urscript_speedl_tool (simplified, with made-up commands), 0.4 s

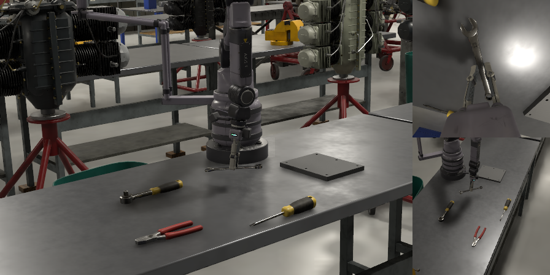R 60 564 1882, -13 99 0, 34 5 94, 13. Camera 1502, -1 25 97, 100 3 0

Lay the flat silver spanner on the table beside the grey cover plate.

speedl(in_tool([-0.020, 0.017, -0.004, -0.10, -0.06, 0.70]), a=5)
rq_move(254)
